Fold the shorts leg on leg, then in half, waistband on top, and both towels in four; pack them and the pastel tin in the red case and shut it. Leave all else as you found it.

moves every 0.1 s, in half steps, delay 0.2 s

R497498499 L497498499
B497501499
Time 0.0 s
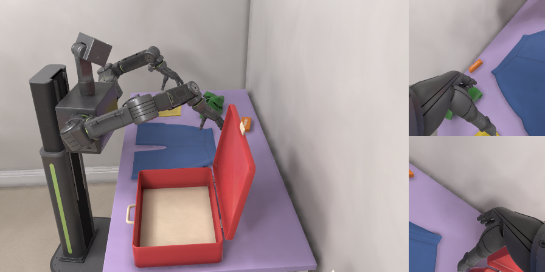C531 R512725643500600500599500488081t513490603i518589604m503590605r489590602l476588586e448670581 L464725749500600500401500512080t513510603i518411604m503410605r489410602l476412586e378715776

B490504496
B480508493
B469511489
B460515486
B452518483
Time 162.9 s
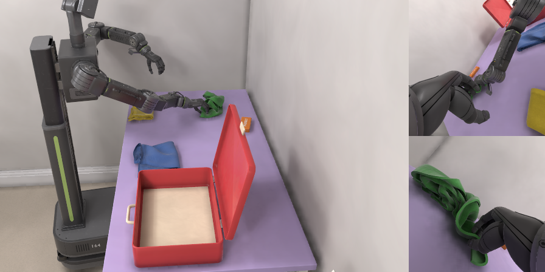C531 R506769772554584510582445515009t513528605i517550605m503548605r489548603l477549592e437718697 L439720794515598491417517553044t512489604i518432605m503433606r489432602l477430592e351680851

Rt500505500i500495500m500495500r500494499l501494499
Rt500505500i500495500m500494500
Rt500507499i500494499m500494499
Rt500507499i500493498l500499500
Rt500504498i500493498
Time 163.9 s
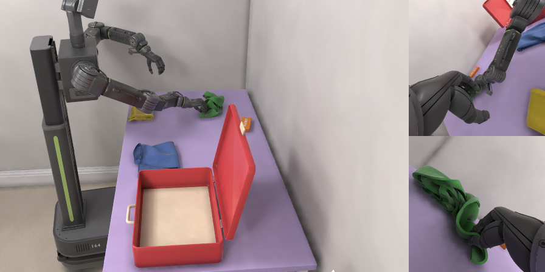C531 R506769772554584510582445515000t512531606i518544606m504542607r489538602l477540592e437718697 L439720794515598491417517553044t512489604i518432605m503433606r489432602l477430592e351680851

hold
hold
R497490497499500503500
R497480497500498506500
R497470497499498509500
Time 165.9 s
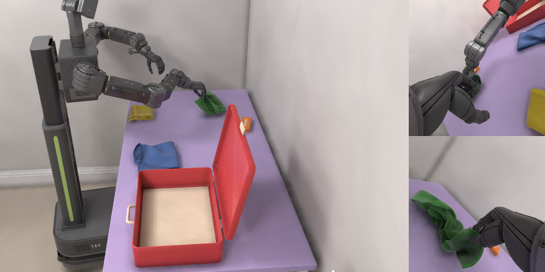C531 R502745770533594509591466524000t511534605i519544606m502542607r489538602l477540592e447706687 L439720794515598491417517553044t512489604i518432605m503433606r489432602l477430592e351680851

hold
hold
hold
hold
hold
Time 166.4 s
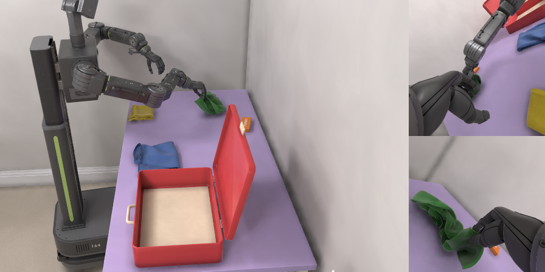C531 R502745770533594509591466524000t511534605i519544606m502542607r489538602l477540592e447706687 L439720794515598491417517553044t512489604i518432605m503433606r489432602l477430592e351680851

hold
hold
hold
hold
hold
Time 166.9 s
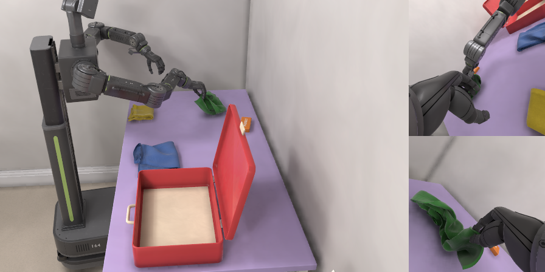C531 R502745770533594509591466524000t511534605i519544606m502542607r489538602l477540592e447706687 L439720794515598491417517553044t512489604i518432605m503433606r489432602l477430592e351680851

hold
hold
R497488497
R497480497500498500500
R497468497
R497462497500496500500
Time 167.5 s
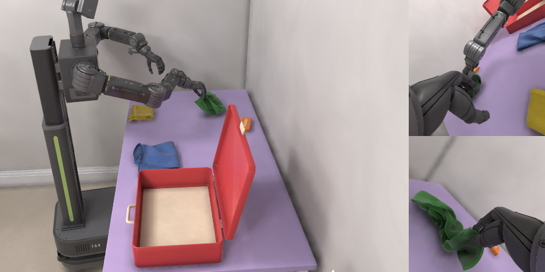C531 R502744770533594509591466524000t511534605i519544606m502542607r489538602l477540592e447705687 L439720794515598491417517553044t512489604i518432605m503433606r489432602l477430592e351680851

R494454496500494500500e512472491
R494448496500494500500e511472489
R494442496500494500500e511470489
R493436494500494500500e511470489
R491432495500492500500
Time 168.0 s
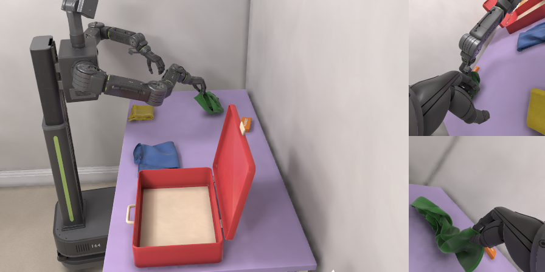C531 R502736770533594510590466526000t511534605i519544606m502542607r489538602l477540592e449701685 L439720794515598491417517553044t512489604i518432605m503433606r489432602l477430592e351680851

R491428495500492500500
R491424495500490500500
R491420493500490500500
R490418491500490500500e511452485
R488416492500490500500e512432482
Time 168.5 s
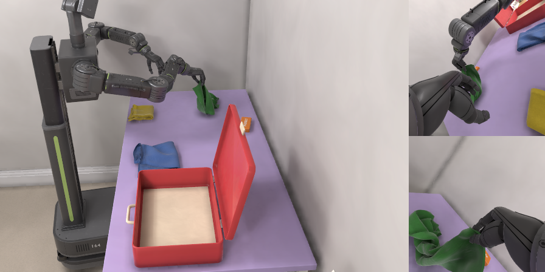C531 R500722770532594511589466531000t511534605i519544606m502541607r489538602l477540592e451694682 L439720794515598491417517553044t512489604i518432605m503433606r489432602l477430592e351680851

R488414492501492497500e512414480
R489414489501492497500e509418479
R488414485503492497500e505432481
R487416484503492497500
R488418481503492497500
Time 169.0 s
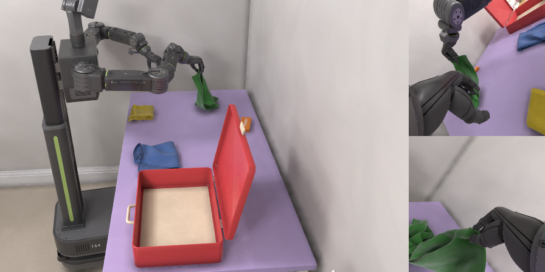C531 R499706768533594514586465537000t511534605i519544606m502541607r489538602l477540592e453680678 L439720794515598491417517553044t512489604i518432605m503433606r489432602l477430592e351680851

R487420479502492495500e499454477
R487422477502492495500e497446471
R487424477502492495500e495444472
R486430475501492497500
R488434475501494497500
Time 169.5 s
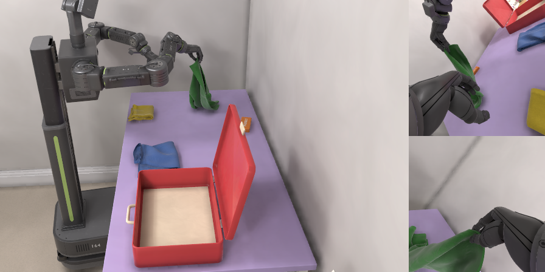C531 R497690765535592517583461541000t511534605i519544606m502541607r489538602l477540592e453670672 L439720794515598491417517553044t512489604i518432605m503433606r489432602l477430592e351680851

R489438477501494497500
R489444478501494497500
R490448480
R491454482501496497500
R492460484501496497500e494478485
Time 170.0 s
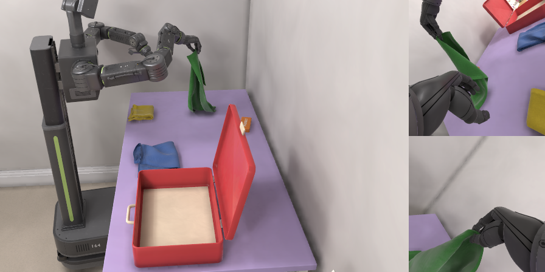C531 R494677761536591520580459544000t512534605i519544606m502541607r489538602l477540592e452664668 L439720794515598491417517553044t512489604i518432605m503433606r489432602l477430592e351680851

R492468486e493478483
R494478490502498499500e494478490
hold
hold
R499498496
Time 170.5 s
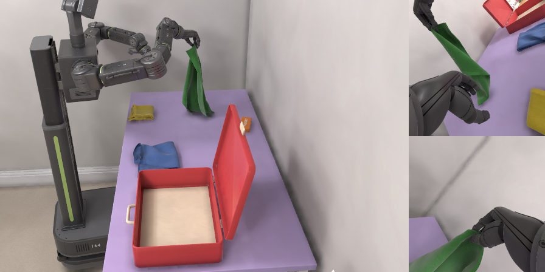C531 R493670759536591521578458546000t512534605i519544606m502541607r489538602l477540592e451660665 L439720794515598491417517553044t512489604i518432605m503433606r489432602l477430592e351680851

hold
hold
hold
hold
hold
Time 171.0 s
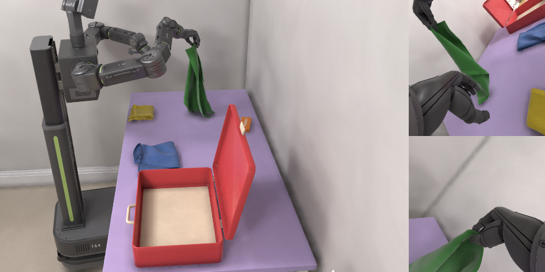C531 R493670758536591521579458546000t512534605i519544606m502541607r489538602l477540592e451660665 L439720794515598491417517553044t512489604i518432605m503433606r489432602l477430592e351680851

hold
hold
hold
hold
hold
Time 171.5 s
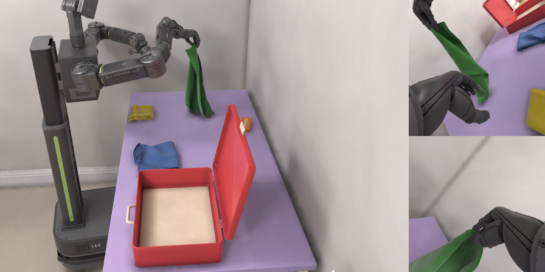C531 R493670758536591521579458546000t512534605i519544606m502541607r489538602l477540592e451660665 L439720794515598491417517553044t512489604i518432605m503433606r489432602l477430592e351680851

hold
hold
hold
hold
hold
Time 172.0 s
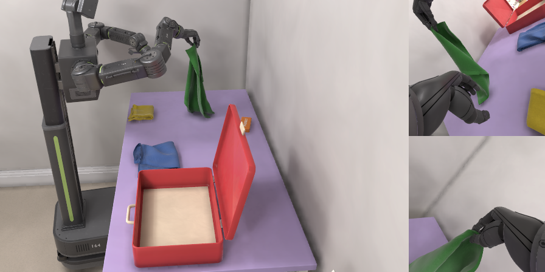C531 R493670759536591521579458546000t512534605i519544606m502541607r489538602l477540592e451660665 L439720794515598491417517553044t512489604i518432605m503433606r489432602l477430592e351680851

hold
hold
hold
hold
hold
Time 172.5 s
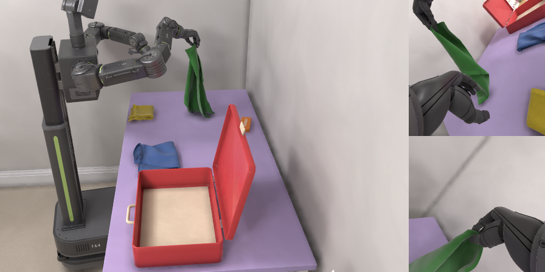C531 R493670759536591521578458546000t512534605i519544606m502541607r489538602l477540592e451660665 L439720794515598491417517553044t512489604i518432605m503433606r489432602l477430592e351680851

hold
hold
hold
R497496497 L497496499
R497486497e501492502 L497486499e502488499
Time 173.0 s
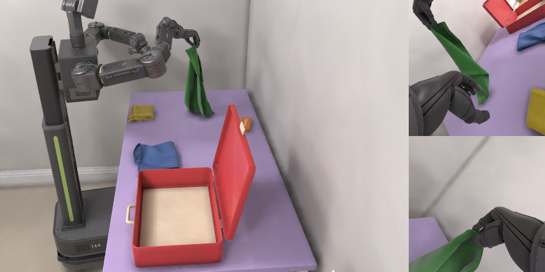C531 R493670759536591521578458546000t512534605i519544606m502541607r489538602l477540592e451660665 L439720794515598491417517553044t512489604i518432605m503433606r489432602l477430592e351680851

R497472497e501476502 L499472498e502472499
R499452496e501458502 L499454496e503456501
R499438496e499444503 L499438496e503446501
R499434496e499442503 L497434497e503446501
R497438497e499446503 L497438497e502446499
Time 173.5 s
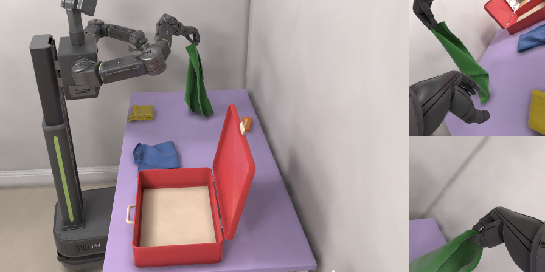C531 R493664758536591521578458546000t512534605i519544606m502541607r489538602l477540592e451654665 L439714794515598491417517553044t512489604i518432605m503433606r489432602l477430592e351674851

R499446496e501452502 L499446498e503450501
R499448496e501452502 L499448498e504450500
R499450496e501452502 L499450498e504452500
R499452496e501452502 L499450496e502452499
R497450497e501452502 L499450496e502452499
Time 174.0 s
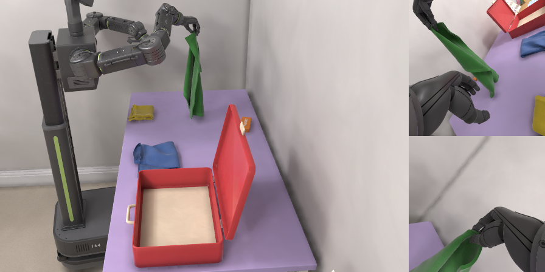C531 R493653758536591521578458546000t512534605i519544606m502541607r489538602l477540592e450643665 L439703794515598491417517553044t512489604i518432605m503433606r489432602l477430592e351664851

R497456497e502454499 L499456496e502452499
R497470497e502464499 L499470496e502460499
hold
R499494498
R499496498
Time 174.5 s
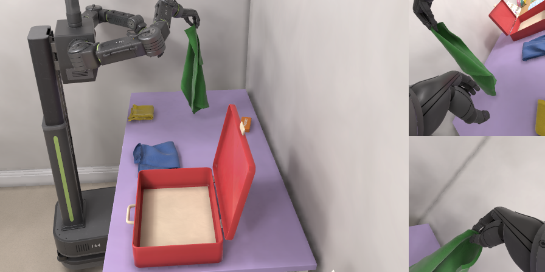C531 R493646758536591521579458545000t512534605i519544606m502541607r489538602l477540592e451635665 L439696794515598491417518553044t512489604i518432605m503433606r489432602l477430592e351655851

hold
hold
hold
hold
hold
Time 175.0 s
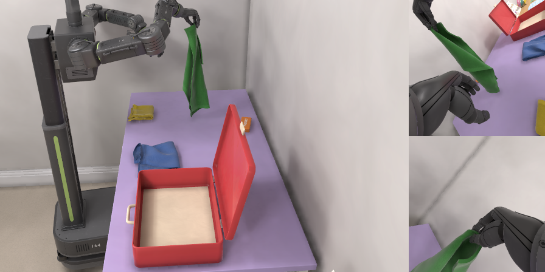C531 R493645759536591521579458546000t512534605i519544606m502541607r489538602l477540592e451635665 L439695794515598491417517553044t512489604i518432605m503433606r489432602l477430592e351655851

hold
L497498499
hold
hold
hold
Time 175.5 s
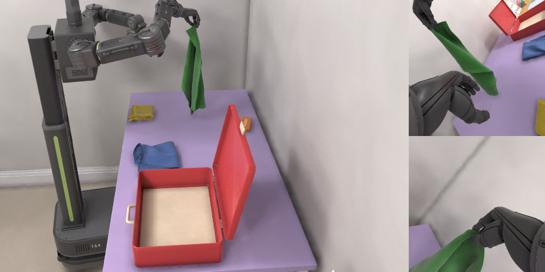C531 R493645759536591521579458546000t512534605i519544606m502541607r489538602l477540592e451635665 L439695794515598491417517553044t512489604i518432605m503433606r489432602l477430592e351655851

hold
hold
hold
hold
hold
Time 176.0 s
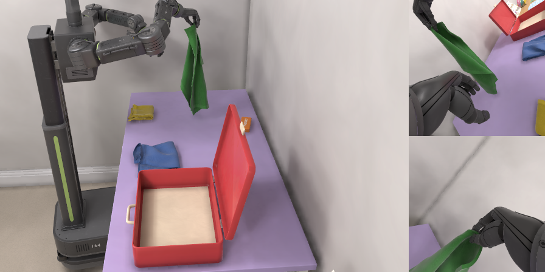C531 R493645759536591521579458546000t512534605i519544606m502541607r489538602l477540592e451635665 L439695794515598491417517553044t512489604i518432605m503433606r489432602l477430592e351655851

hold
hold
hold
hold
hold
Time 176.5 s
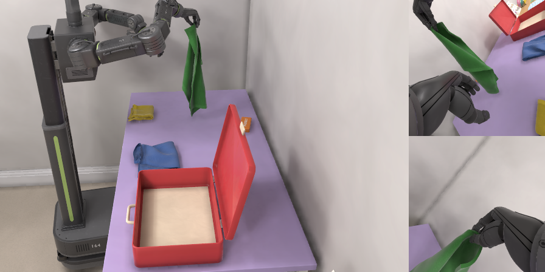C531 R493645759536591521578458546000t512534605i519544606m502541607r489538602l477540592e451635665 L439695794515598491417517553044t512489604i518432605m503433606r489432602l477430592e351655851

hold
hold
hold
hold
hold
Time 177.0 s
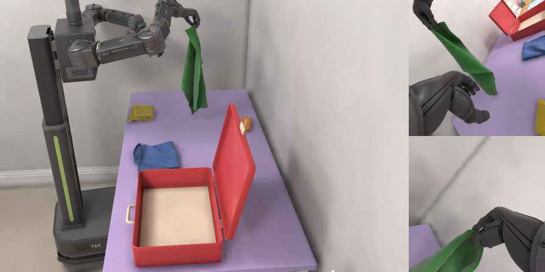C531 R493645759536591521578458546000t512534605i519544606m502541607r489538602l477540592e451635665 L439695794515598491417517553044t512489604i518432605m503433606r489432602l477430592e351655851

hold
hold
hold
hold
hold
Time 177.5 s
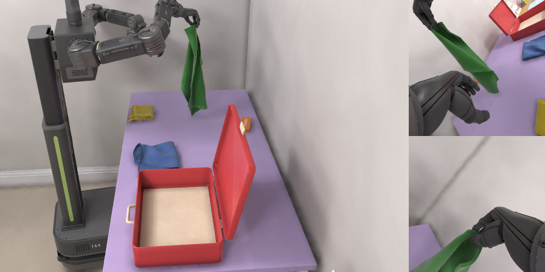C531 R493645759536591521579458546000t512534605i519544606m502541607r489538602l477540592e451635665 L439695794515598491417517553044t512489604i518432605m503433606r489432602l477430592e351655851

hold
hold
hold
hold
hold
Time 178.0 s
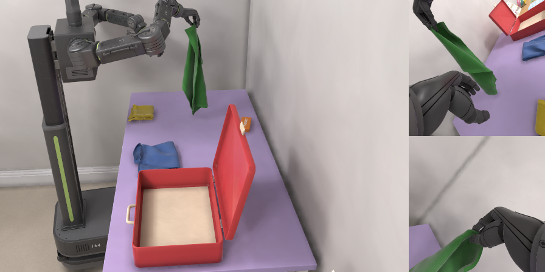C531 R493645759536591521579458546000t512534605i519544606m502541607r489538602l477540592e451635665 L439695794515598491417517553044t512489604i518432605m503433606r489432602l477430592e351655851

hold
hold
hold
hold
hold
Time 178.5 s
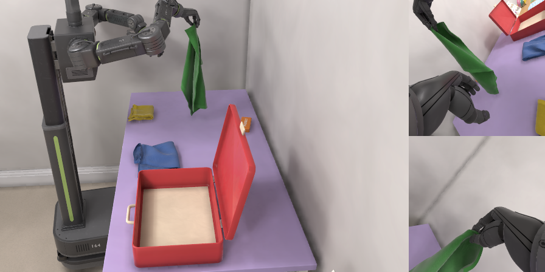C531 R493645759536591521579458546000t512534605i519544606m502541607r489538602l477540592e451635665 L439695794515598491417517553044t512489604i518432605m503433606r489432602l477430592e351655851

hold
R498498494500496500500 L502498499496498501500
R496498491500494500500 L504496500494498502500
R496498489498492501500 L510496503491496504500
R493498488498490501500 L512494502489496504500
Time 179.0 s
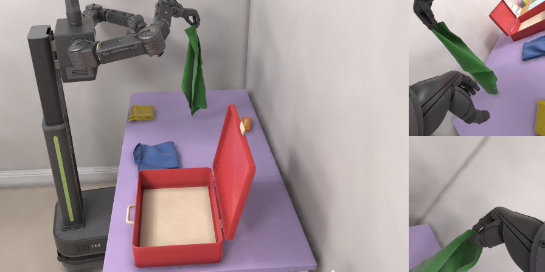C531 R493645758536591522578458547000t512534605i519544606m502541607r489538602l477540592e451635664 L440695794514598490417518552044t512489604i518432605m503433606r489432602l477430592e351655851

R493498488498488501500 L512494504487496505500
R494498485498486501500 L515494505486496508500
R493498483498484501500 L517494506484494508500
R493498481498482501500 L519494505482494509500
R493498481498480501500 L521494505480492508500
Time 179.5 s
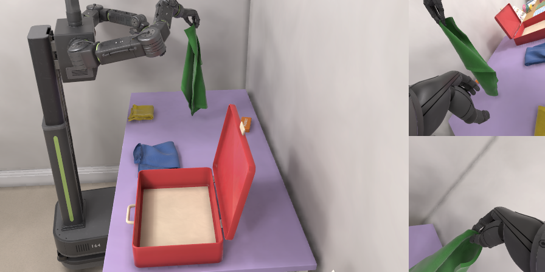C531 R492645756534591523574459554000t512534605i519544606m502541607r489538602l477540592e450636661 L443694795510598481414518548044t512489604i518432605m503433606r489432602l477430592e353655851

R492500480497480503500 L524492506480492508500
R492500480497478503500 L526492505478492511500
R491498478497478503500 L526492507477492511500
R491496478496476501500 L528492506477492511500
R493498477496476501500 L530492505475490512500
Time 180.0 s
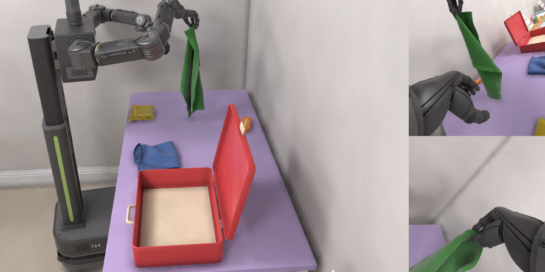C531 R491645753529592526566462565000t512534605i519544606m502541607r489538602l477540592e450637655 L447693796505594467411519541044t512489604i518432605m503433606r489432602l477430592e357656851

R491498478496474501500 L532492505475490512500
R492498475497474503500 L534490504475490512500
R490498476497474503500 L534490504473490513500
R490498476497474503500 L535490501473490513500
R490498476496474501500 L535490501473490513500
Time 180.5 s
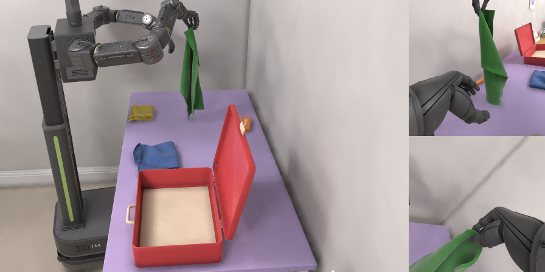C531 R490645749522593528554464576000t512534605i519545606m502541607r489538602l477540592e449640651 L454691797499587451407517532044t512489604i518432605m503433606r489432602l477430592e362657850

R490498476496472501500 L537490501472490511500
R490500476494472502500 L536490499472490511500
R490498476495474504500 L537490496473490513500
R490498476497474503500e500506494 L538490492473490513500
R490498476497474503500e500506496 L537490485475490512500
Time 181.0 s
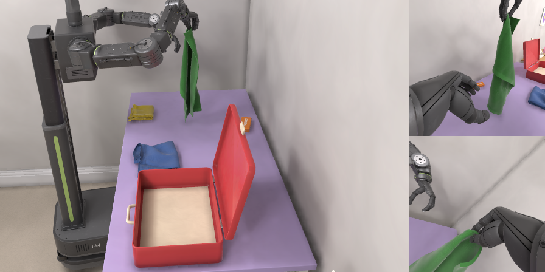C531 R488645745516595528539468586000t512534605i519545606m502541607r489538602l477540592e449642648 L462689797496575434403514522044t512489604i518432605m503433606r489432602l477430592e369660849

R491498478496476501500e499504496 L538490481475490512500
R491498478496476501500 L536490477477490511500e541506488
R492498480496478501500 L535490475477490511500
R492498480496478501500 L533490474478492509500
R493498481497480503500 L531490475478492509500
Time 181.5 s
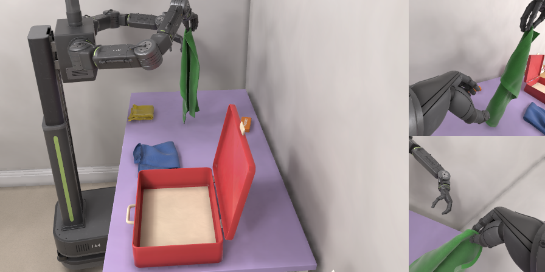C531 R486645740510595528524470592000t512534605i519545606m502541607r489538602l477540592e448643646 L470687794494562422401508514044t512489604i518432605m503433606r489432602l477430592e376662847

R493498481497480503500 L530490473480492508500
R492498484497482503500 L528490474482492509500
R492498486498482501500 L526492474484494508500
R493500488498484501500 L523492478486494508500
R493500488498486501500 L520494479487496505500
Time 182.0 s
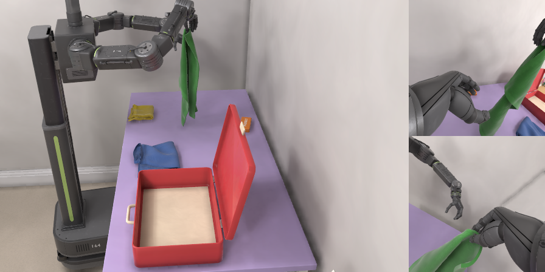C531 R485645737504596527512473595000t512534605i519545606m502541607r489538602l477540592e449644647 L476685788495550413400503508044t512489604i518432605m503433606r489432602l477430592e382663844

R494500490498490501500 L517494483489496504500
R494498491498490501500 L513494484489496504500
R495498493 L509496490
hold
L500498496
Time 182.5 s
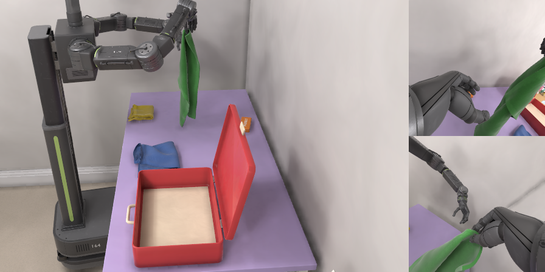C531 R485646736502597526504474596000t512534605i519545606m502541607r489538602l477540592e449645647 L480684785496542410400500505044t512489604i518432605m503433606r489432602l477430592e385665842

hold
hold
hold
hold
hold
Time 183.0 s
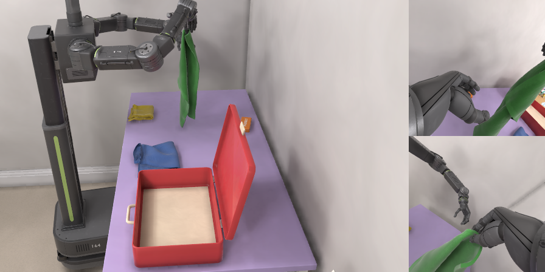C531 R484646735501597526504474596000t512534605i519545606m502541607r489538602l477540592e449645647 L480684785496542409400500505044t512489604i518432605m503433606r489432602l477430592e386665842

hold
hold
hold
hold
hold
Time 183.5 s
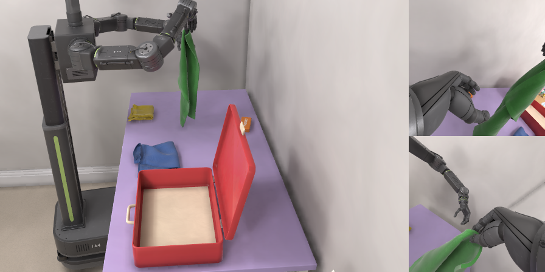C531 R484646735501597526504474596000t512534605i519545606m502541607r489538602l477540592e449645647 L480684785496542409400500505044t512489604i518432605m503433606r489432602l477430592e386665842

hold
hold
hold
hold
hold
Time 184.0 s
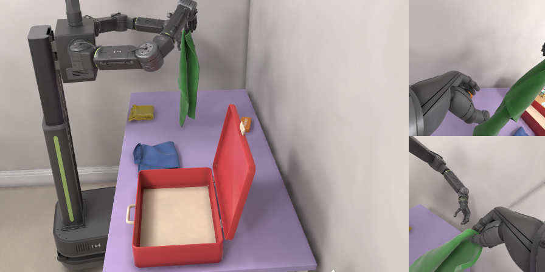C531 R484646735501597526504474596000t512534605i519545606m502541607r489538602l477540592e449645647 L480684785496542409400500505044t512489604i518432605m503433606r489432602l477430592e386665842

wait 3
R493498498 L496496495502502499500
R489498500500498500500 L494494491502506499500
R485496500502496499500 L493492488504510499500
R483496500503494501500 L490490487506512498500i500501500
R480496499504492500500 L490488485507514495500
R478496500504490500500 L488486481507516495500r500501500l500501500
R475496501504490500500 L487486479507518495500t500499500
